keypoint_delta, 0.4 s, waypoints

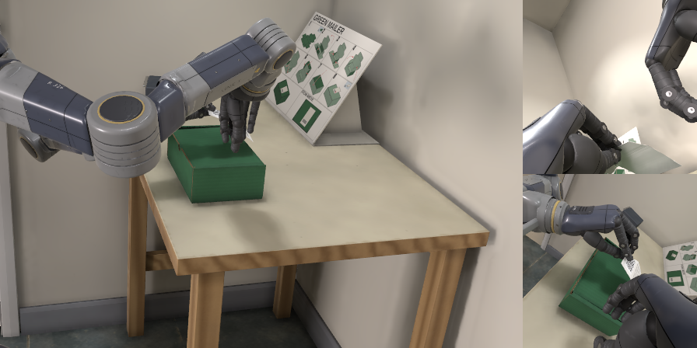R -14 437 1154, 0 100 0, -29 0 96, 31, tips 15 24 125, 21 70 126, 4 70 126, -12 70 121, -27 72 109. L -71 422 1285, 81 31 50, -24 95 -21, 0, tips 15 -41 124, 22 -50 126, 4 -54 125, -12 -46 120, -27 -49 109. Base. Camera 1389, 4 40 92, 100 -9 0

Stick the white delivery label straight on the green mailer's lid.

R500500500498500504501500496t500501500i500499500m500500500r500500500l500500500 L500501500501499500501500500t505480492i498511496m500505497r500499501l500500500 B500500500
